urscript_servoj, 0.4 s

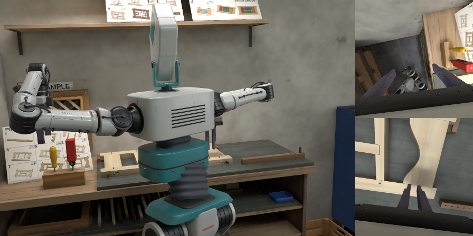R joints 61 102 -69 127 -86 84 51, 270 -427 103, -7 4 -100, -43 -90 0, 21. L joints 150 81 -119 110 -70 115 -87, 330 419 306, 0 0 -100, 88 -47 0, 128. Torso joints 333. Base. Camera -1072 835 620, 78 -60 -19, -62 -79 -4
servoj([1.0702, 1.7802, -1.1966, 2.2143, -1.4957, 1.4641, 0.8909]) # right
rq_move(214) # right
servoj([2.6258, 1.4121, -2.0829, 1.9260, -1.2247, 2.0086, -1.5125]) # left
rq_move(0) # left
set_torso([0.333])
set_base([0.000, 0.000, 0.0000])

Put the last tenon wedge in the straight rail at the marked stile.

servoj([1.1063, 2.0911, -1.3621, 2.0891, -1.4397, 1.3425, 0.4486]) # right
servoj([2.6260, 1.4115, -2.0828, 1.9274, -1.2251, 2.0088, -1.5114]) # left
set_base([0.000, 0.000, -0.0003])
